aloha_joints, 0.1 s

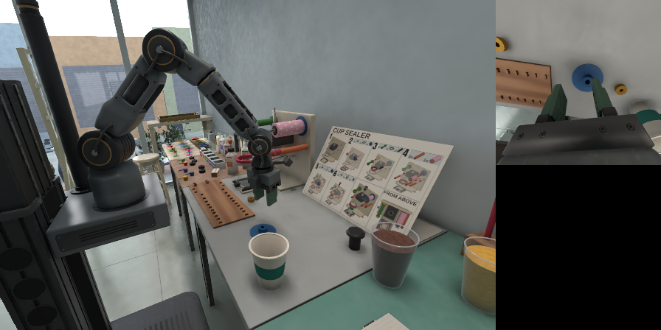R joints 24 36 109 10 34 -50, 474 -165 108, 8 7 -99, 31 -95 -4, 44. Torso joints 510. Base. Camera 151 -766 452, 39 87 -32, 90 -43 -7
[0.421, 0.622, 1.897, 0.180, 0.587, -0.877, 0.47, 0.510, 0.000, 0.000, 0.000]

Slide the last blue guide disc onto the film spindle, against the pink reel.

[0.443, 0.689, 1.898, 0.058, 0.541, -0.753, 0.47, 0.510, 0.000, 0.000, 0.000]
